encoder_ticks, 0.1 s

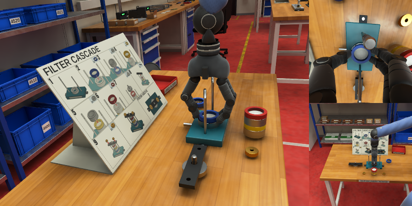R joints 108 23 -119 96 -67 14 12, 802 -87 897, 0 -1 -100, -86 50 0, 49, tips 0 -36 177, 15 35 178, -15 36 178. Torso joints 657. Base. Camera 1040 574 1254, -11 -90 -41, -98 16 -9
3281,2306,690,3141,1288,2210,2186,49,0,-36,177,15,35,178,-15,36,178,657,0,0,2048

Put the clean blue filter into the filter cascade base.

3280,2306,690,3141,1289,2208,2186,35,0,-31,176,15,31,177,-15,32,177,657,0,0,2048
